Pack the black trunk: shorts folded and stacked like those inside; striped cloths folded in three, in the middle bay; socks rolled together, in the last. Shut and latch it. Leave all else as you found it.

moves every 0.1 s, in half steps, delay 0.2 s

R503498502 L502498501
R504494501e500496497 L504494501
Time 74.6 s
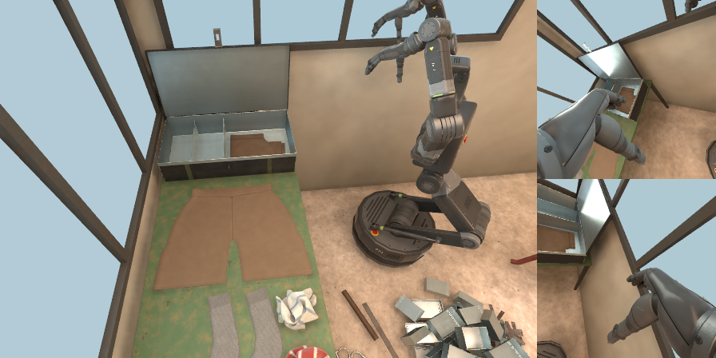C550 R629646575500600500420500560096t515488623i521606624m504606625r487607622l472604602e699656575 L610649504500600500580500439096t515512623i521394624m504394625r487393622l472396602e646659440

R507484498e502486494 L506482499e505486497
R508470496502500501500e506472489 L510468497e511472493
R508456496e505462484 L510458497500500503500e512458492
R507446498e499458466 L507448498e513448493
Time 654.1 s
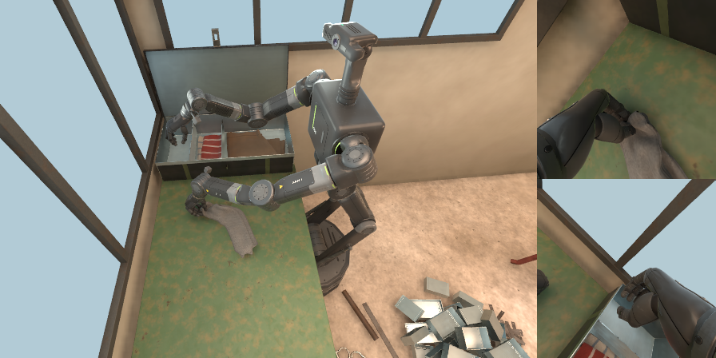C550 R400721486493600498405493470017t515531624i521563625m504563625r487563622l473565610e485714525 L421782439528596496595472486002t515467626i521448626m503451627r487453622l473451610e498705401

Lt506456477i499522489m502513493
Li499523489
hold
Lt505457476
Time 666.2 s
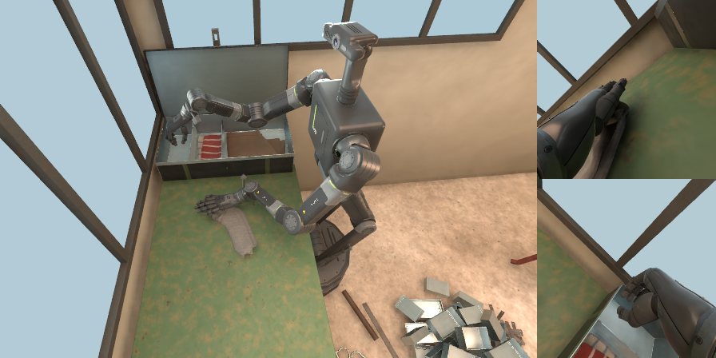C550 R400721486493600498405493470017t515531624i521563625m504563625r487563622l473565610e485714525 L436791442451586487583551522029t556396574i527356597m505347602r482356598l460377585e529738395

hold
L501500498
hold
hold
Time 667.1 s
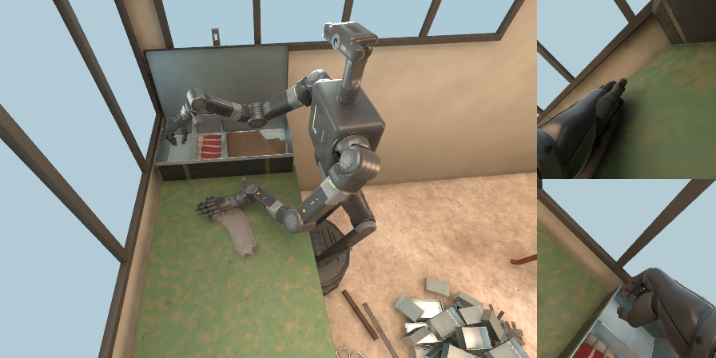C550 R400721486493600498405493470017t515531624i521563625m504563625r487563622l473565610e485714525 L436794442451586487583551521029t556396574i527356597m505347602r482356598l460377585e529738396

L535498495502520501500e514498447
L533498493500520500500
L533496491500520500500
L533496491501522498500
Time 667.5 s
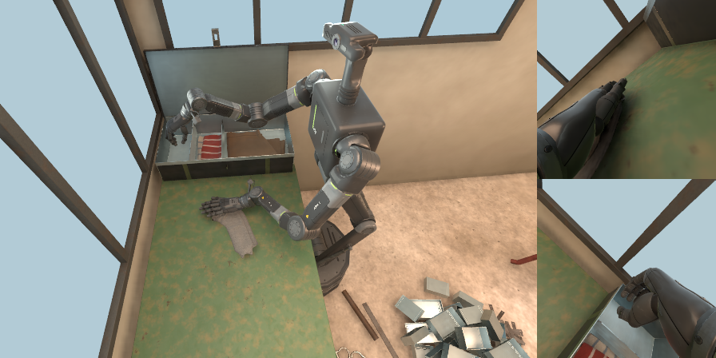C550 R400721486493600498405493470017t515531624i521563625m504563625r487563622l473565610e485714525 L442795441450587493586550511029t556396574i527356597m505347602r482356598l460377585e532738388

L533498491500520500500
L532498489500520500500
L533498488500520500500
L531496486502520501500
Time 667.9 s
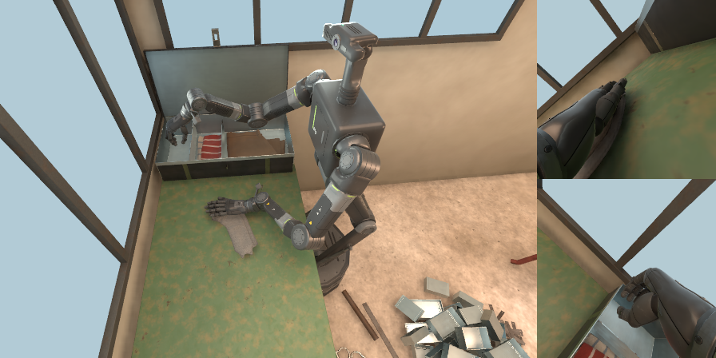C550 R400721486493600498405493470017t515531624i521563625m504563625r487563622l473565610e485714525 L448794440450587500587550499029t556396574i527356597m505347602r482356598l460377585e535737378

L521498493
L508498496500506500500
hold
hold
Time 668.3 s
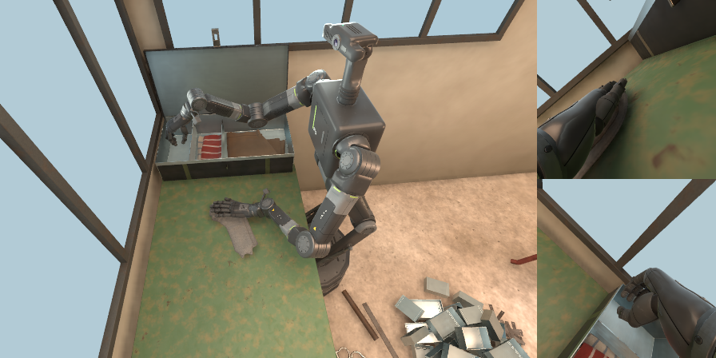C550 R400721486493600498405493470017t515531624i521563625m504563625r487563622l473565610e485714525 L454794438450586507586550488029t556396574i527356597m505347602r482356598l460377585e539735370

hold
hold
L504498498499498494500
L506498499500500487500
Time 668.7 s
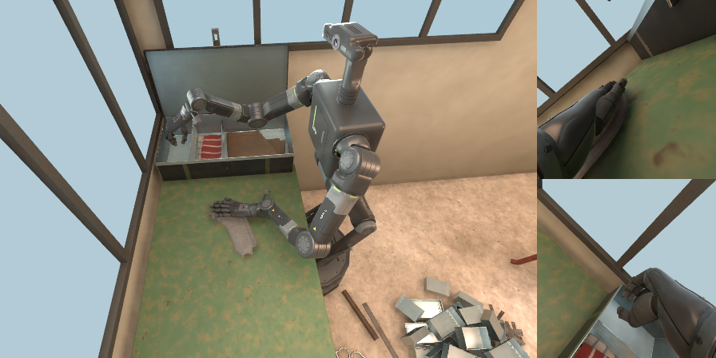C550 R400721486493600498405493470017t515531624i521563625m504563625r487563622l473565610e485714525 L454794438451587507586550487029t556396574i527356597m505347602r482356598l460377585e539735370

L506496499498500483500
L507498498498500483500
L508498499497500485500
L508498499497500485500
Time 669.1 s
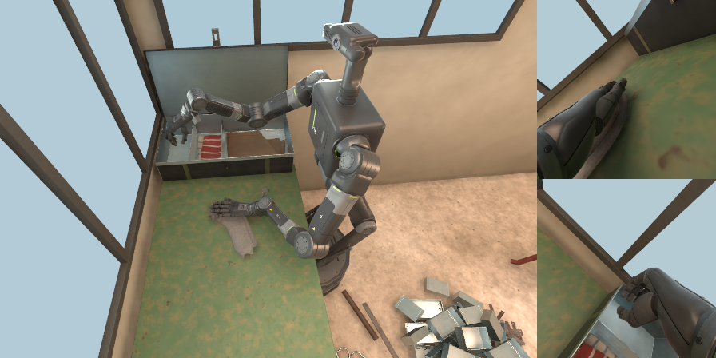C550 R400721486493600498405493470017t515531624i521563625m504563625r487563622l473565610e485714525 L455794438458591506590542487030t556396574i527356597m505347602r482355598l460377585e537734369

hold
hold
hold
hold
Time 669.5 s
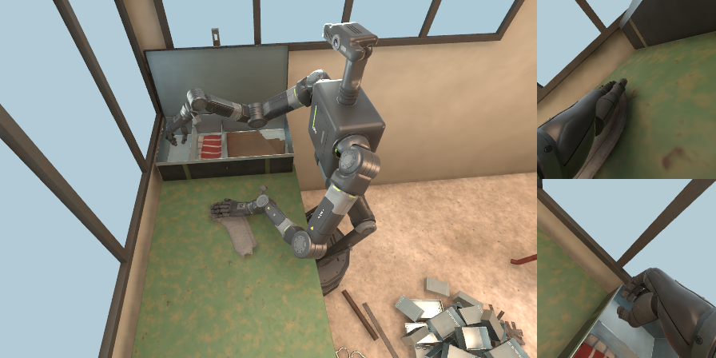C550 R400721486493600498405493470017t515531624i521563625m504563625r487563622l473565610e485714525 L456794438466594505593534487030t556396574i527356597m505347601r482355598l460377585e535732368

L505498497500502500500
L511498496500504500500
L517498491500506500500e502488481
L522498489501508498500e505486478
L521496486500508500500e510488475
L524498489500510500500
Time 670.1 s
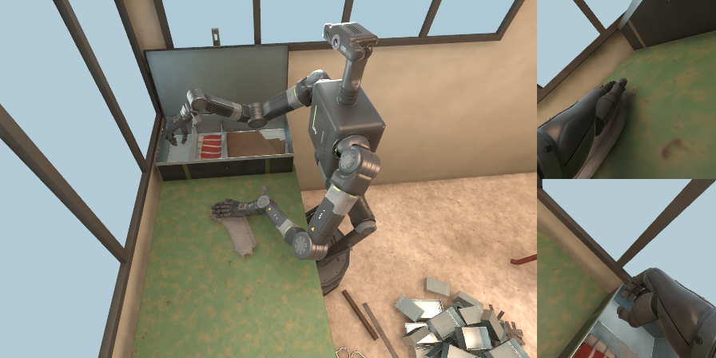C550 R400721486493600498405493470017t515531624i521563625m504563625r487563622l473565610e485714525 L458794437466594505593534484030t556396574i527356597m505347601r482355598l460377585e535731366

L524498489500510500500
L523496487501508498500
L522498489500508500500
L522498489500508500500
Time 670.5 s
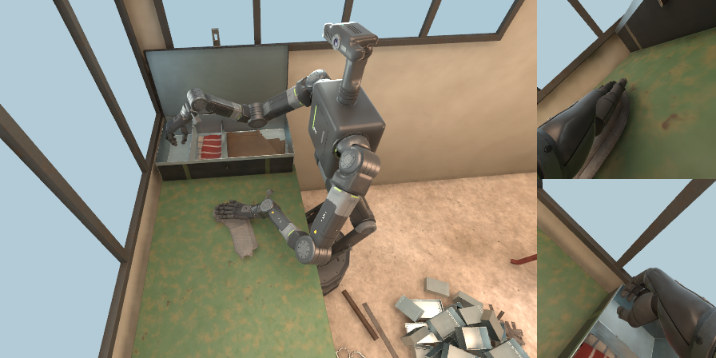C550 R400721486493600498405493470017t515531624i521563625m504563625r487563622l473565610e485714525 L462794434466594508591534478030t556396574i527356597m505347601r482355598l460377585e538729361

L520498491500508500500
L513498493
L508498496
hold
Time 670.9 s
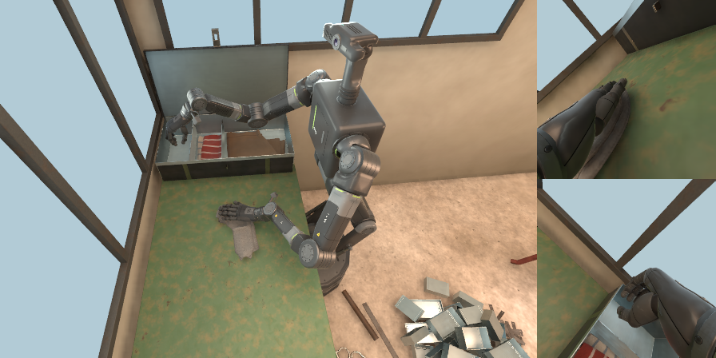C550 R400721486493600498405493470017t515531624i521563625m504563625r487563622l473565610e485714525 L466794432467594510590534473030t556396574i527356597m505347601r482355598l460377585e540727357

hold
hold
hold
L500482500
L497464500500502500500
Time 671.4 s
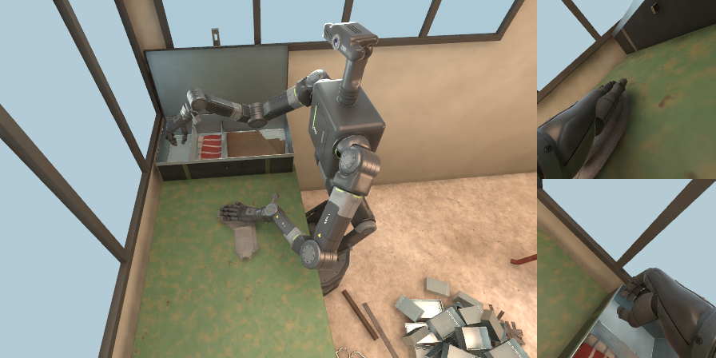C550 R400721486493600498405493470017t515531624i521563625m504563625r487563622l473565610e485714525 L467794432467594510590534473030t556396574i527356597m505347601r482355598l460377585e541727356

L491446498500502497500
L486434499498502493500e463460479
L477428500496502489500e448450482
L470430499494504485500e440442485
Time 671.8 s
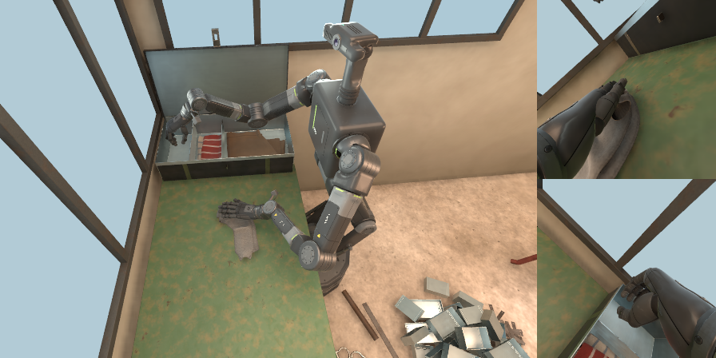C550 R400721486493600498405493470017t515531624i521563625m504563625r487563622l473565610e485714525 L466786432469594510590533472030t556396574i527356597m505347601r482355598l460377585e539724354

L463434501494506482500
L456434501494506482500
L448436502494506482500
L442440500494504482500
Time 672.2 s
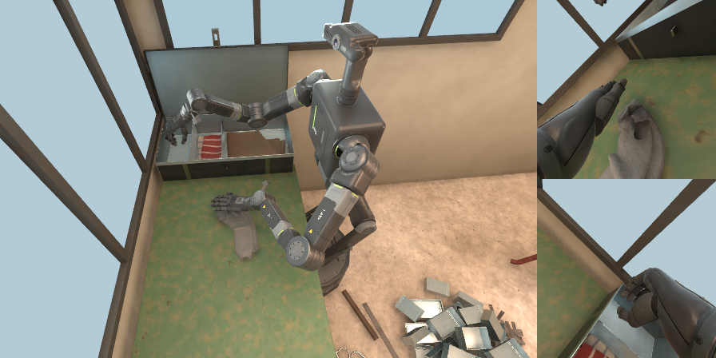C550 R400721486493600498405493470017t515531624i521563625m504563625r487563622l473565610e485714525 L459773431479597507592522468030t556396574i527356597m505347601r482355598l460377585e528713351

L448452502494504485500
L462466503496504489500
L480482502499502494500
hold
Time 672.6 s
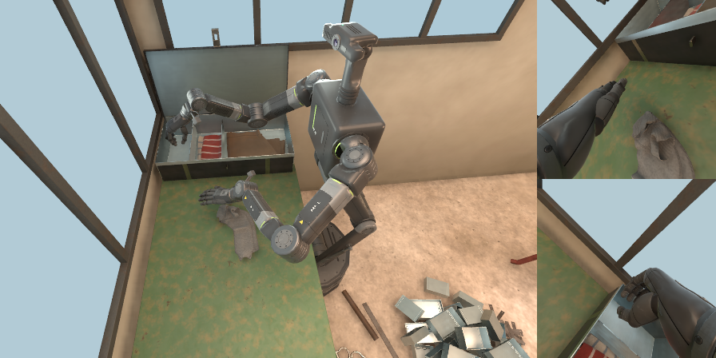C550 R400721486493600498405493470017t515531624i521563625m504563625r487563622l473565610e485714525 L449762431490599503593510464030t556396574i527356597m505347601r482355598l460377585e516702353

hold
hold
hold
Lt503502501i500502502m500500501
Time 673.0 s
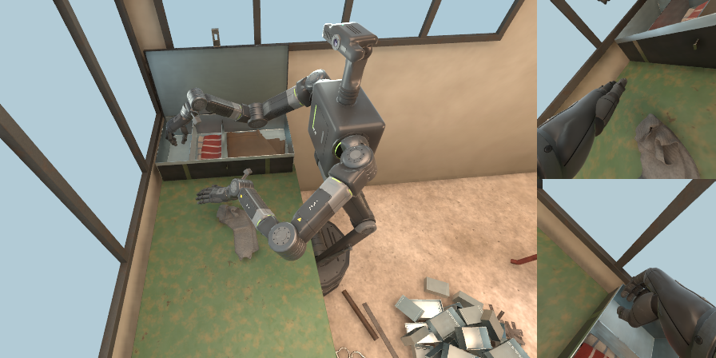C550 R400721486493600498405493470017t515531624i521563625m504563625r487563622l473565610e485714525 L447761431492600503593509464030t556396574i527356597m505347601r482355598l460377585e514699354

Lt518519512i498510511m499506507r501502502
Lt521548530i497519518m499519516r502511510l502503504
Lt499575544i496527521m499533520r504523518l505506507
Lt456588538i496526516m500534515r504530519l508512512
Lt446569519i498518509m500523507r503520511l508512511
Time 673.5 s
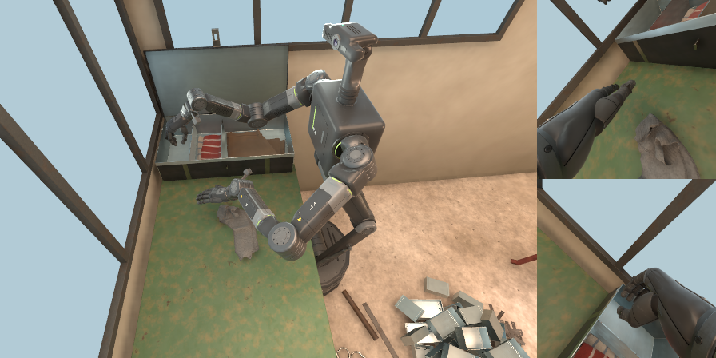C550 R400721486493600498405493470017t515531624i521563625m504563625r487563622l473565610e485714525 L447761432492600503593509464040t573416587i525366608m504355610r483359602l461378586e514700354

Lt460538503i499509504m500514502r502515506
Lt483517497l503505504
Lt490507498l502503502
Ll502503502
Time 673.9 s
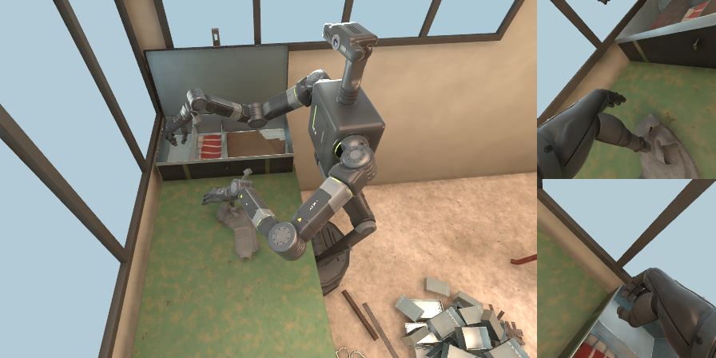C550 R400721486493600498405493470017t515531624i521563625m504563625r487563622l473565610e485714525 L447761432492600503593509464096t525506625i521393624m504390625r487389620l470392599e514700354

L504496501500498500500t496491501i500505501m500506500r500506500l501506504
L509498502498496499500t499489501i500511501m500511500r500511500l501509505
L516500502498494499500t500488501i500512501m500512500r500511500l500508504
L525502504500492497500t500488500i500512500m500512500r500511500l500507503e502504501
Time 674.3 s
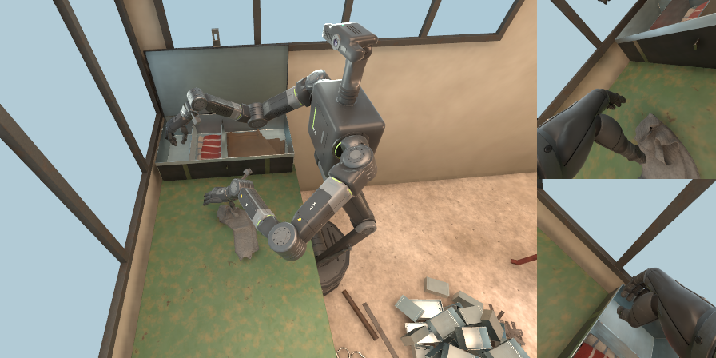C550 R400721486493600498405493470017t515531624i521563625m504563625r487563622l473565610e485714525 L447761432492600503593509464096t515510624i521396625m504395625r488395622l472396602e514700354

L527504504500488497500t500488500i500512500m500512500r500511500l500508503e502506501
L527504504500488497500t500489500i500511500m500512500r500511500l500509502
L526508506500488497500t500497500i500501500m500501500l500508502
L523508506500488497500t500485499i500507500m500503500r500506500l500508500
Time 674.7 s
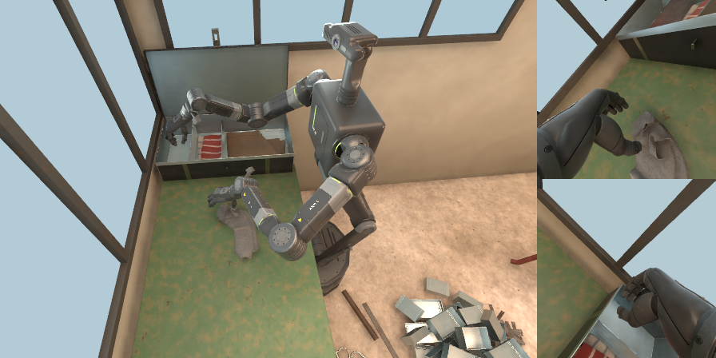C550 R400721486493600498405493470017t515531624i521563625m504563625r487563622l473565610e485714525 L451761432493600502595507470066t515493625i521413625m504412625r488411622l472407608e514701354

L522510505500488497500t500498500i500505500m500505500r500503500l500504500
L520510503498488499500t500499500m500505500r500503500l500503500
L519512502497488498500t500498500i500503500m500501500
L519514502498488496500t500501500i500500499m500501500
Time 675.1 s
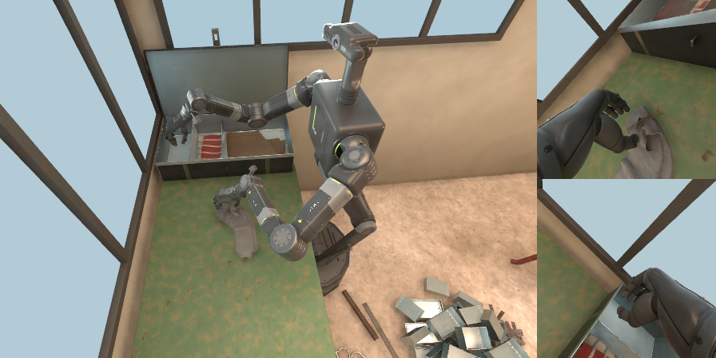C550 R400721486493600498405493470017t515531624i521563625m504563625r487563622l473565610e485714525 L456764433495600502597505478047t515481624i521421626m504418625r488419622l472418609e515704356

L516516502500488497500i500499500
L513516503500490497500
L513518503500492497500m500501500
L512518502
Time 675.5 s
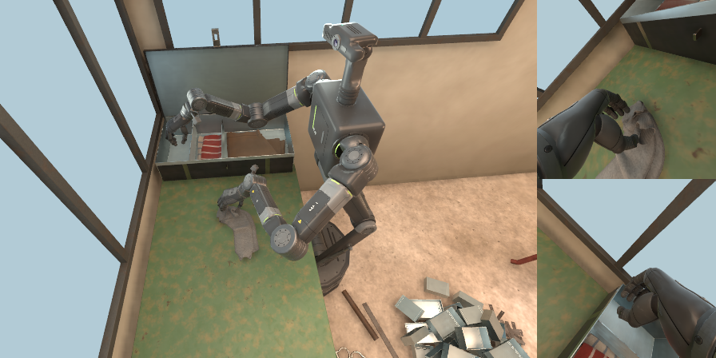C550 R400721486493600498405493470017t515531624i521563625m504563625r487563622l473565610e485714525 L459767433497600501599503487047t515484624i521422625m504421625r488421622l472419609e516707357

L510522500500498500500
L508526499
L507530501
L507534501e504510508
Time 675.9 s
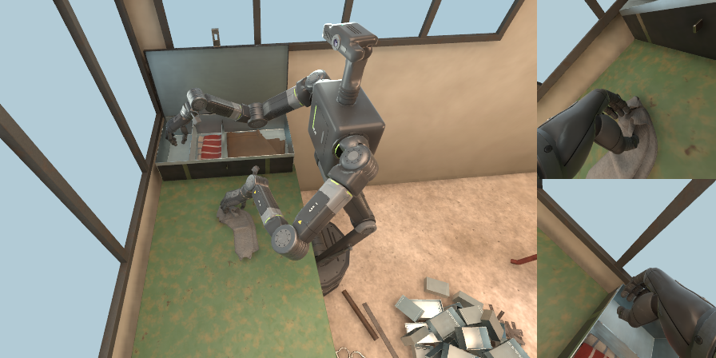C550 R400721486493600498405493470017t515531624i521563625m504563625r487563622l473565610e485714525 L461771434498600500600502491048t515485624i521421626m504422625r488421622l472419609e517710359

L506532502
L504524501
L504516501
hold
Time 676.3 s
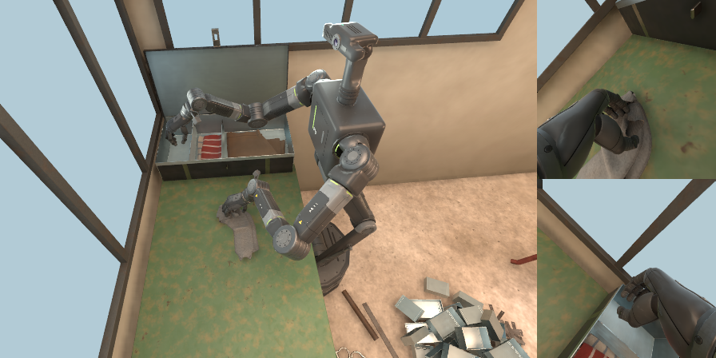C550 R400720486493600498405493470017t515531624i521563625m504563625r487563622l473565610e485714525 L462778434498600500600502491048t515485624i521421626m504422625r488421622l472419609e518712360

hold
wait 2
L498498499t500495500i500505500m500505500r500505500l500505500
L496498499
L494498501t500495500i500505500m500505500r500505500l500505500
